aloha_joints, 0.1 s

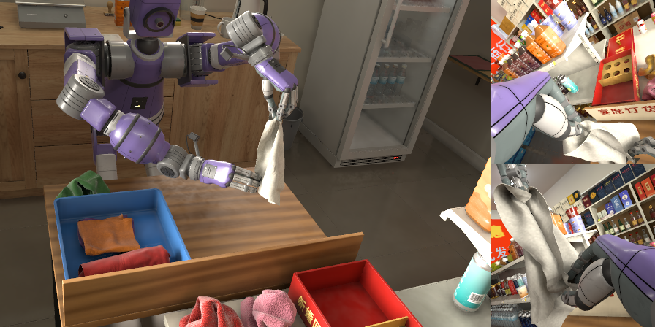R joints 129 14 -121 81 130 33 31, 654 161 199, 18 93 -31, 88 -1 48, 20, tips 15 29 124, 21 64 125, 4 64 125, -13 65 121. L joints 152 23 -90 64 63 -100 63, 661 193 392, 10 16 -98, -83 -53 -17, 0, tips 13 -36 125, 18 -50 125, 4 -48 125, -12 -47 122. Torso joints 339. Base. Camera 1634 -404 927, -75 41 -52, 39 91 16
[2.652, 0.396, -1.566, 1.117, 1.094, -1.745, 1.097, 0.00, 0.013, -0.036, 0.125, 0.018, -0.050, 0.125, 0.004, -0.048, 0.125, -0.012, -0.047, 0.122, 2.259, 0.237, -2.111, 1.415, 2.270, 0.576, 0.544, 0.21, 0.015, 0.029, 0.124, 0.021, 0.064, 0.125, 0.004, 0.064, 0.125, -0.013, 0.065, 0.121, 0.339, 0.000, 0.000, 0.000]

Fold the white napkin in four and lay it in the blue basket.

[2.652, 0.396, -1.566, 1.117, 1.094, -1.745, 1.097, 0.00, 0.017, -0.058, 0.117, 0.019, -0.037, 0.121, 0.005, -0.043, 0.123, -0.012, -0.047, 0.122, 2.260, 0.238, -2.111, 1.417, 2.271, 0.577, 0.543, 0.21, 0.015, 0.029, 0.124, 0.021, 0.064, 0.125, 0.004, 0.064, 0.125, -0.013, 0.065, 0.122, 0.339, 0.000, 0.000, 0.000]
